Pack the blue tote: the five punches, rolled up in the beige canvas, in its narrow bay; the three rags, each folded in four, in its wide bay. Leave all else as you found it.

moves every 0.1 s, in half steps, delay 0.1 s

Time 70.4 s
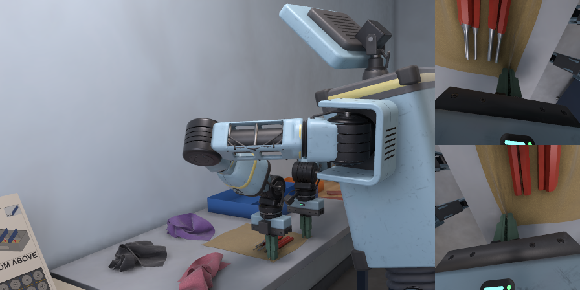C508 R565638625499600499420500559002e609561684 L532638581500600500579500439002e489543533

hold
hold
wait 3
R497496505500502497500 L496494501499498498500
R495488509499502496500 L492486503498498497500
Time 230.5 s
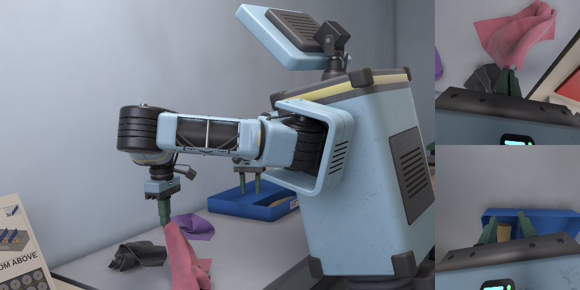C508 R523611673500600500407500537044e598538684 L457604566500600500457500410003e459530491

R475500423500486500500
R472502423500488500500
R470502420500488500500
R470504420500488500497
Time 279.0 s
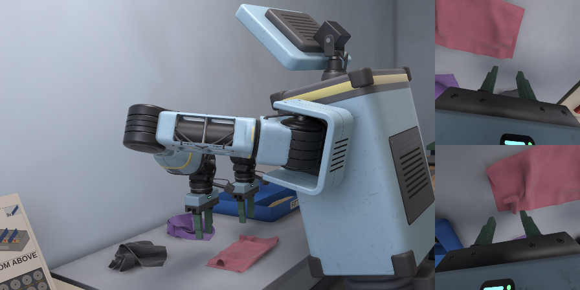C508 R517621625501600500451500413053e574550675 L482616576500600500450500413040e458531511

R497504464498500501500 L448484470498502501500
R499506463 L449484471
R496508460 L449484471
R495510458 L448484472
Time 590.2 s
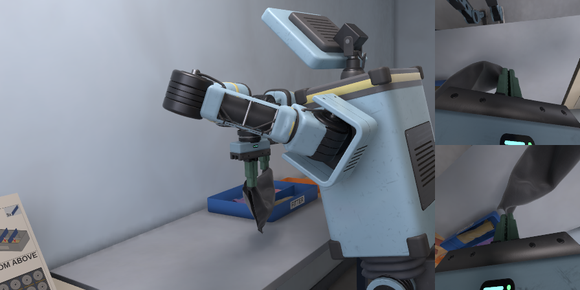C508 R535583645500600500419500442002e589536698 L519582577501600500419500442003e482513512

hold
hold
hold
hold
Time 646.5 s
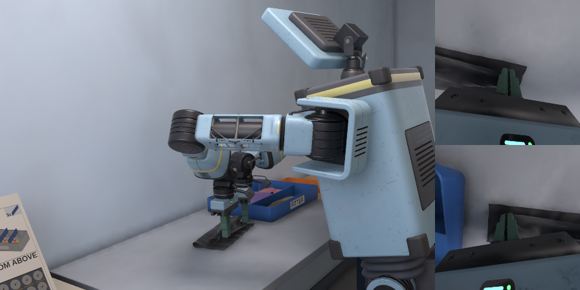C508 R517633656501600501490501400003e583560691 L499631613500600501458500409003e479538549

R509520495 L508526497
R508520497 L506524498
L503516498
hold
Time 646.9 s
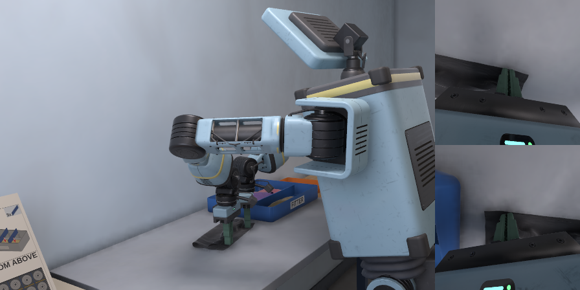C508 R519637655501600501490501400002e584562691 L500637612500600500458500409003e479541550

R500500500
hold
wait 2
R501502507498500501510 L496500495500500500510
R500502513498500501517 L494502489500500500517
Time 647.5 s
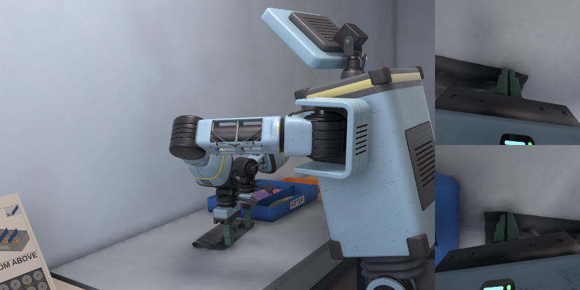C508 R519637655500600501490501400002e584562691 L500637612500600501458500409003e479542550

R501502514 L493502488
R500502513500500500511 L494500489500500500512
R500502510 L495500491
R500502510500500500510 L495500491499500498510
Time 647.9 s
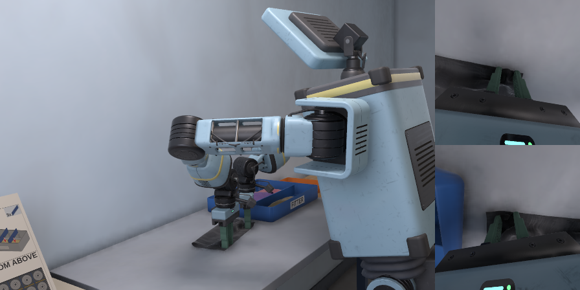C508 R519637658500600500490500400030e585562692 L499637610500600501458500409030e478542548

R501502507 L497500492
R501500507 L498500494
R501498504 L499498496
R500494503499500498504 L499492498500500500504
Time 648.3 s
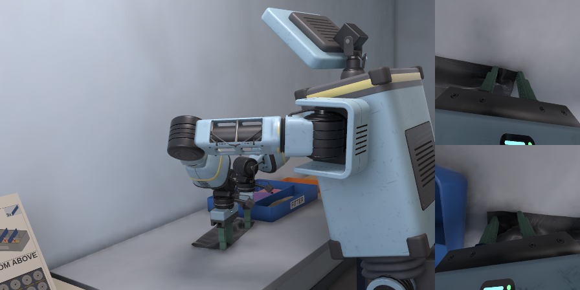C508 R519637660500600500490500400040e586562692 L498638608501600500458500409040e478542547

R501488502500504500500 L499486498e501484502
R500480503500508500500 L499482498e500482500
R498472501500510500500 L500474500
R500466500500510500503 L499466498498500501504
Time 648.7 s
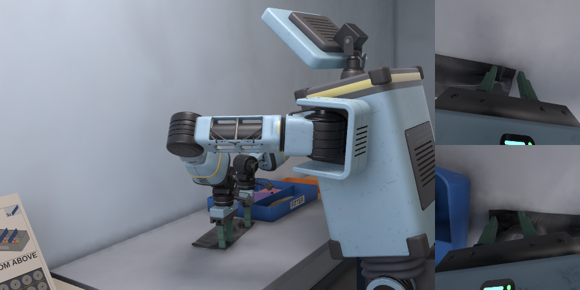C508 R519635660500600500487500401044e586561693 L498635608500600500458500409044e478539546

R500456500500510500500 L499454498
R500450500500510500503 L500448500500500500500
R498440501500510500500 L500440500
R500440500500508500500 L500440500
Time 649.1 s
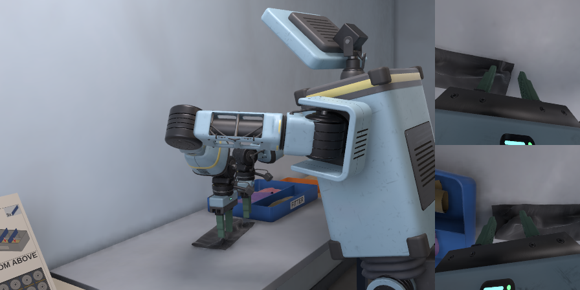C508 R519626660500600500480500402050e587556695 L498625607500600500458500409048e477533544

R501462502 L500460500
R500488500 L500488500500500500503
R500500500
hold
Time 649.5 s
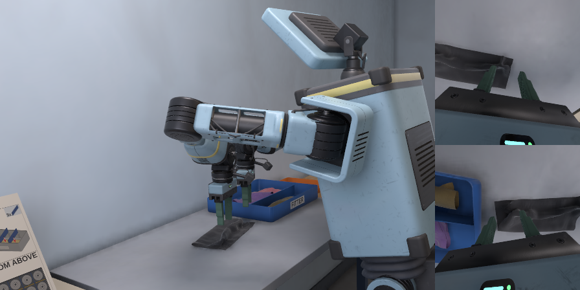C508 R519617660500600500476500403050e587552696 L498617607500600500458500409051e478529541

hold
hold
R494500499500504500503 L478496485
R489502496500508500507 L455492472500498500500
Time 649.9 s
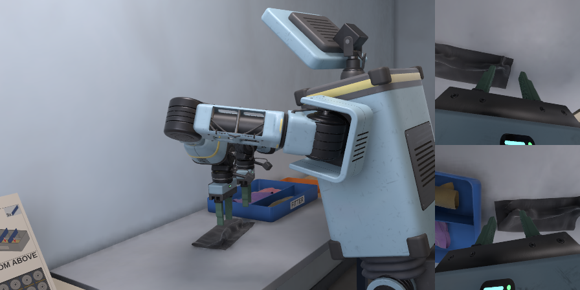C508 R519617661500600500476500403050e587552696 L498617607500600500458500409051e478529541

R484502492500508500500 L444492465500496500500e497492457
R481502489500508500500 L444492465
R476504486500506500500 L447490468500498500500
R468508482500506500505 L448490467
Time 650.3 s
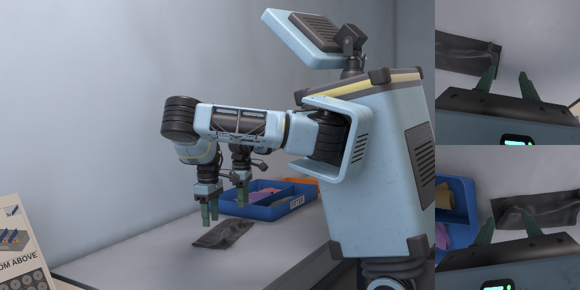C508 R515617659500600500470500405057e584553694 L486615600500600500460500409051e477528532

R459514474500508500500 L447492465498496501500
R452518469500508500500 L446492467
R449522464500506500500 L447492468500498500500
R449524464500506500504 L447492468500498500500
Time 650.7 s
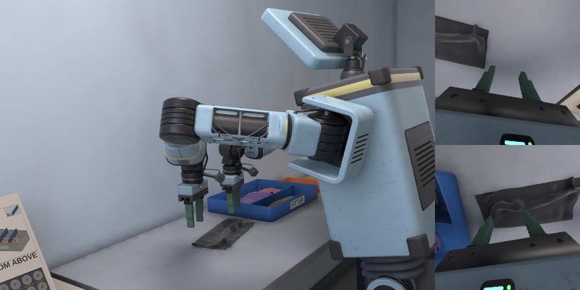C508 R506621653500600499465500406062e576555686 L475613592500600500461500408051e477529523

R453526466500506500500 L446490467e505496471
R456528471501508502500 L446490467500496500500e505494473
R467528478501508502500 L446490467
R480532485500506500500 L450496466498498501500
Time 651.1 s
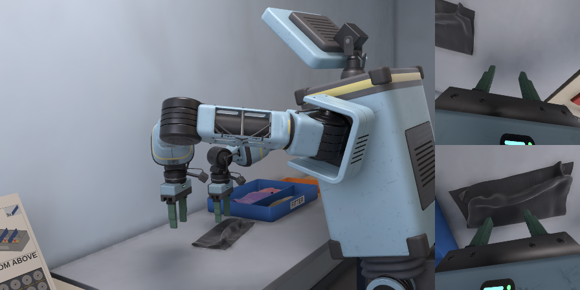C508 R496627646500600500460500408066e567558674 L463611585501600500463500407051e478528516

R488528494 L447490468500498503500
R496532498 L447490468500496500500
R502536499 L448492467
R500534500 L450492468498498501500
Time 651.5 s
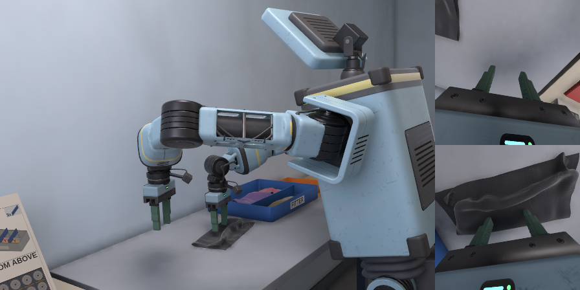C508 R494633645500600500458500409066e565562669 L452609578500600500465500406051e478529511

R500522500 L470496481
hold
hold
hold
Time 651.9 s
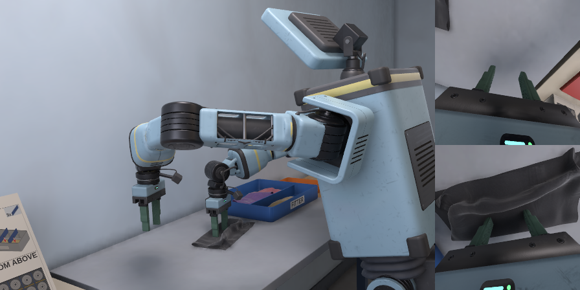C508 R494637645500600500458500409066e565564668 L446608574500600500466500406051e478530509

L500500500
hold
R500502500
R500504500
R500506500
R500508500
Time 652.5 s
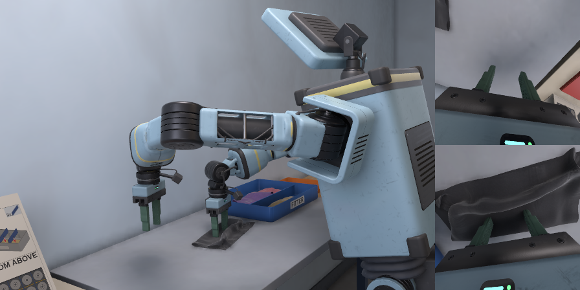C508 R494638645500600500458500409066e565564668 L446608574500600499466499406051e478530509

hold
hold
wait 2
R500508500500502500490
R500506500500502500490
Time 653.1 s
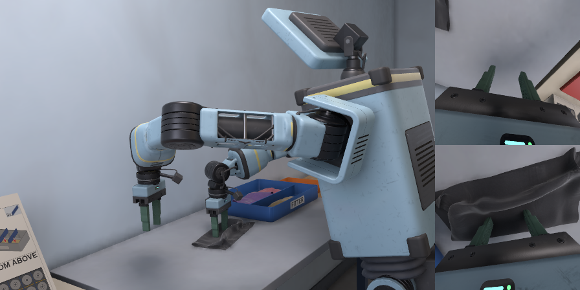C508 R494638645500600500458500409066e565564668 L446608574500600499466499406051e478530509

R500506500500500500490
hold
R500506500500500500490
hold
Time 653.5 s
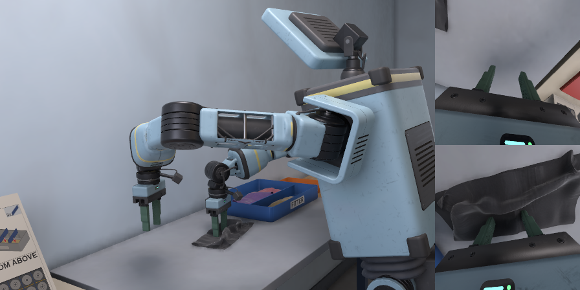C508 R494638645500600500458500409057e565564668 L446608574500600499466499406051e478530509

R501506502500500500497
hold
hold
hold
R502508499499500498490
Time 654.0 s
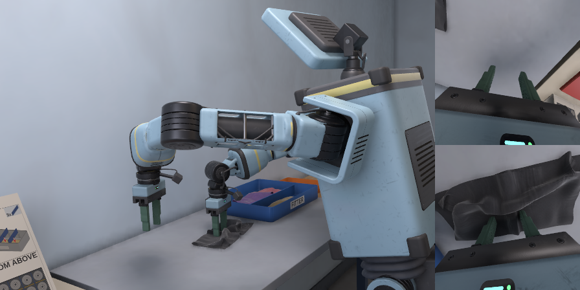C508 R494638645500600500458500409050e565564668 L446608574500600500466499406051e478530509

R502508499499500498490
R502506499500500500494
hold
R501508502500500500497
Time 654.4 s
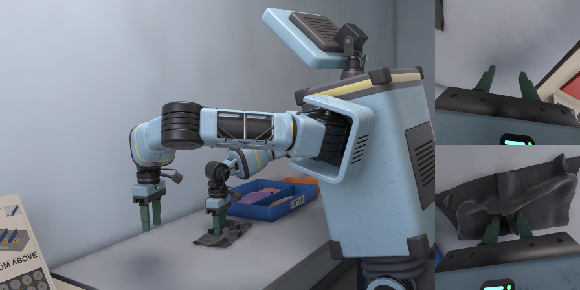C508 R494638645500600500458500409035e565564668 L446608574500600500466499406051e478530509

hold
R501506502499500498490
R500506500499500498490
R500508500500500500495
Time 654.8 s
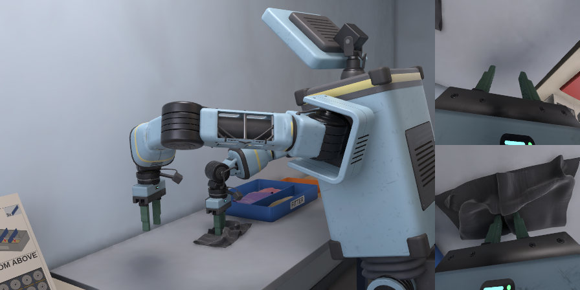C508 R494638645500600500458500409022e565564668 L446608574500600500466499406051e478530509

hold
R503508500500500500497
hold
R500506500500500500492
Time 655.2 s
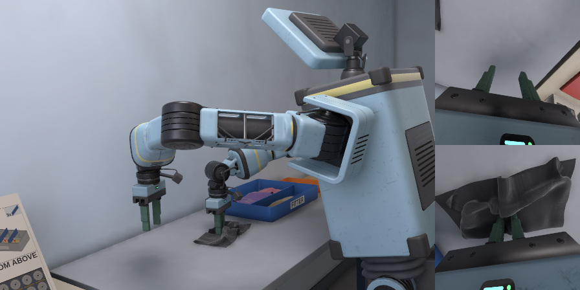C508 R494638645500600500458500409015e565564668 L446608574500600500466499406051e478530509

R500508500500500500492
R502508499500500500495
R503506500499500498495
R501506502
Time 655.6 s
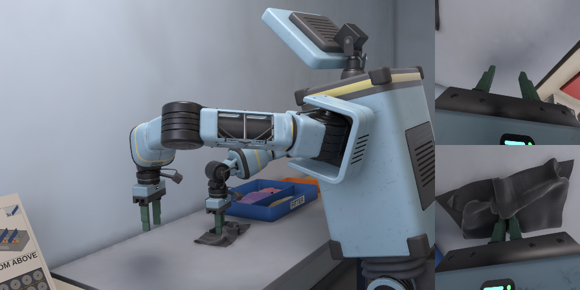C508 R494638645500600500458500409003e565564668 L446608574500600500466499406051e478530509

R500508500
hold
hold
hold
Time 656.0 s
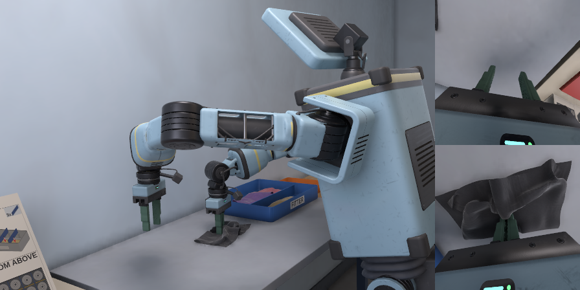C508 R494638645500600499458500409003e565564668 L446608574500600500466499406051e478530509

hold
R501506502
hold
hold
hold
R500508500
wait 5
R501506502
hold
hold
hold
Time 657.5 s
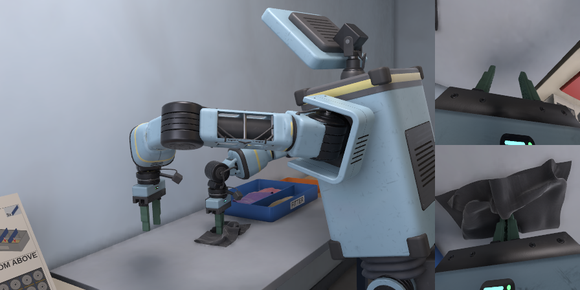C508 R494638645500600499458500409003e565564668 L446608574500600500466499406051e478530509

R500508500
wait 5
R501506502
hold
hold
hold
R500508500
hold
hold
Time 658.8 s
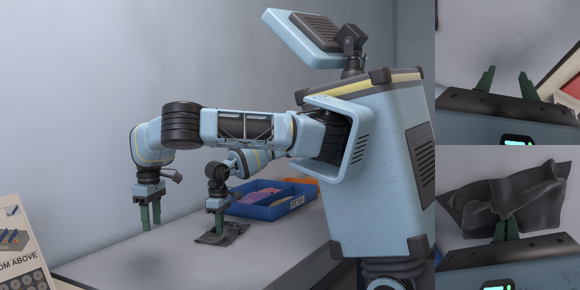C508 R494638645500600499458500409003e565564668 L446608574500600500466499406051e478530509

hold
hold
hold
R501506502
hold
hold
hold
R501508502
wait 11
R500486500
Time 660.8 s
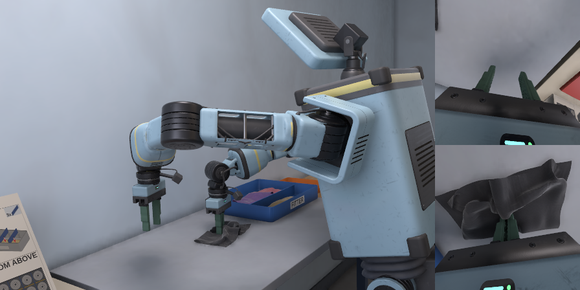C508 R494638645500600499458499409003e565564668 L446608574500600500466499406051e478530509

R501472502
R501462502
R501460502502502499500
R500458500
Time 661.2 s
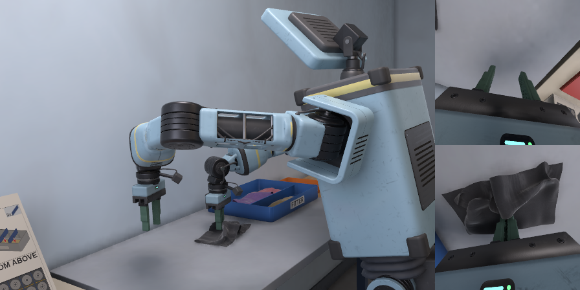C508 R494633645500600499458500409003e565562670 L446608575500600500466499406051e478530509

R500458500
R500460500
R498462501
R500478500
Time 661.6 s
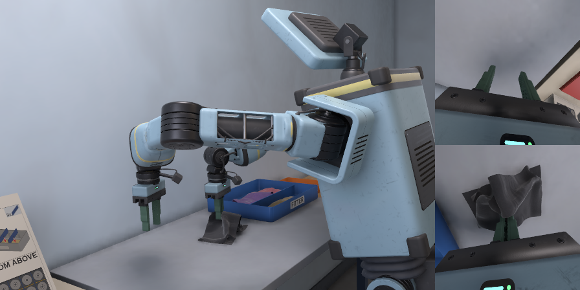C508 R494623645500600500457501410003e565557672 L446608574500600500466499406051e478530509

hold
hold
hold
hold
hold
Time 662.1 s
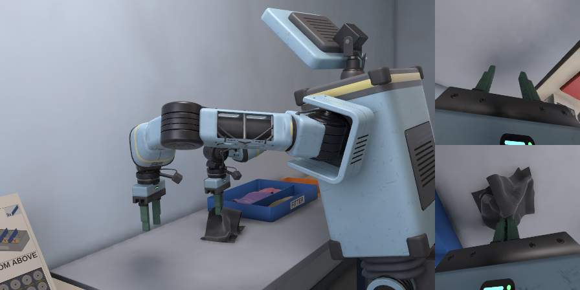C508 R494620645501600500457500410003e565555672 L446608574500600499466499406051e478530509

R500476500501502502500
R498452501501506502500
R498442504
R498450504499504498500
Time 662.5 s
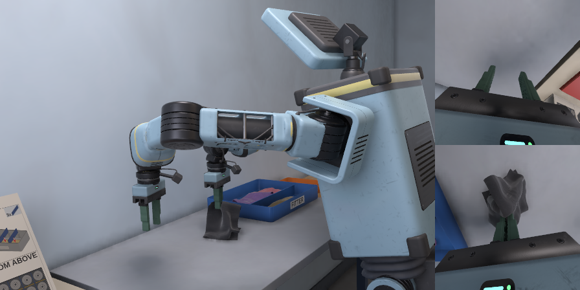C508 R494613645500600501455501411003e565552673 L446608574500600500466499406051e478530509

R497454505498506501500
R498460507498506501500
R497468510500506500500
R497472515500508500500
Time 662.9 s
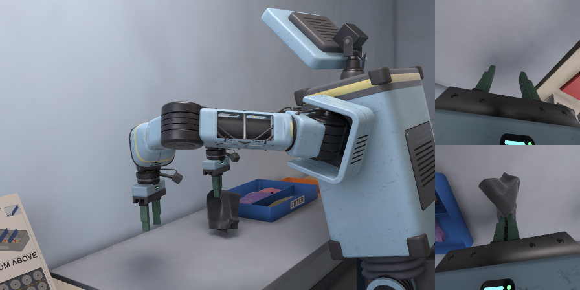C508 R494604646499600500452500413003e565547674 L446608574500600500466499406051e478530509

R496474524500510500500
R496474534500510500500
R497476541500510500500
R497480548500510500500
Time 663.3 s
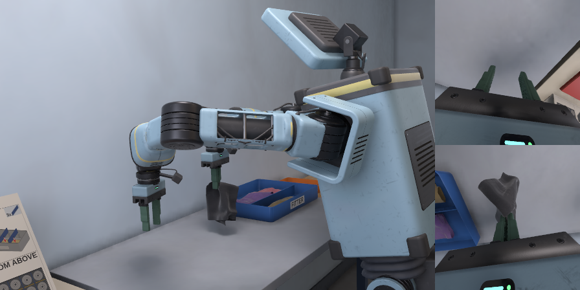C508 R493598652499600500446500416003e566544676 L446608574500600500466499406051e478530509

R496484557500510500500
R496486562502510499500
R495490565502512499500
R496494562500510500500
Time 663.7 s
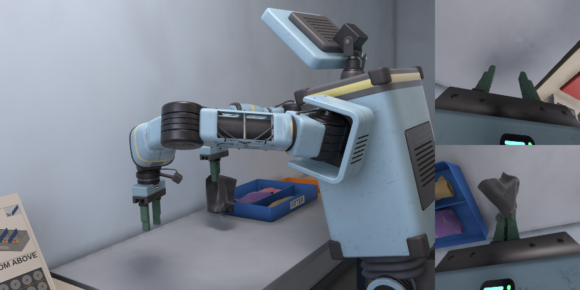C508 R492594665500600500439500421003e568542678 L446608574500600500466499406051e478530509

R498498542
hold
hold
hold
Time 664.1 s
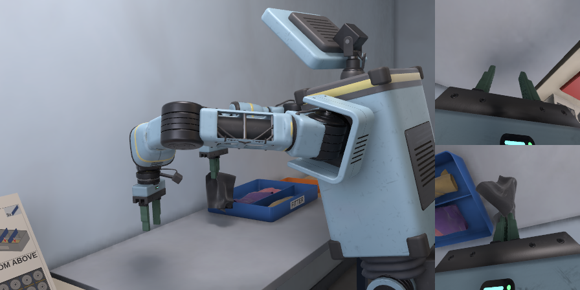C508 R492594672499600500437500423003e568541679 L446608575500600499466499406051e478530509

hold
R500500500
hold
hold
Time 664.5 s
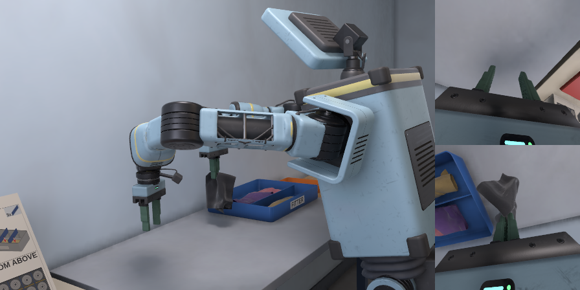C508 R492594672500600500437500423003e568541679 L446608574500600499466499406051e478530509

hold
hold
hold
hold
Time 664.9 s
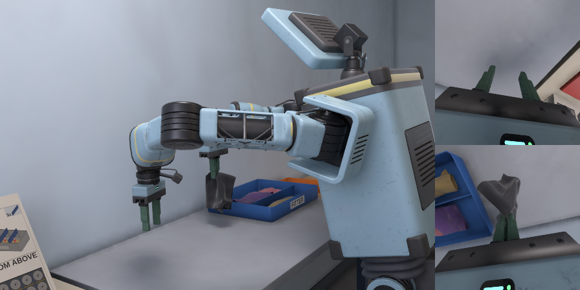C508 R492594672499600500437500423003e568541679 L446608574500600499466499406051e478530509

hold
hold
hold
hold
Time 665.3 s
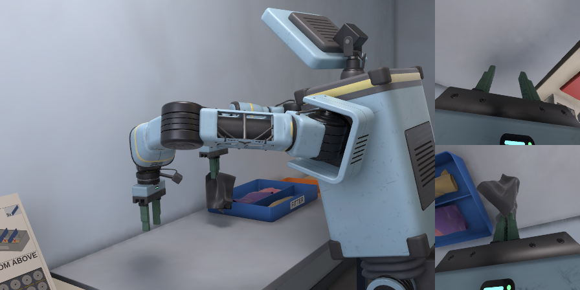C508 R492594672499600500437500423003e568541679 L446608574500600499466499406051e478530509

hold
hold
hold
hold
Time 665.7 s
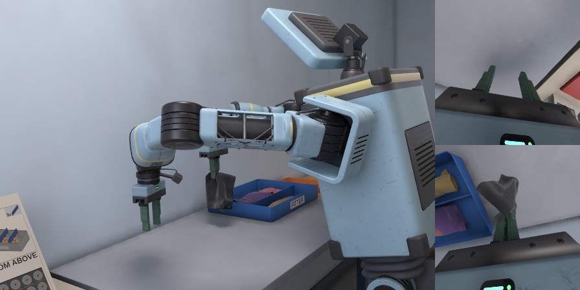C508 R492594672499600500437500423003e568541679 L446608574500600499466499406051e478530509

hold
hold
hold
hold
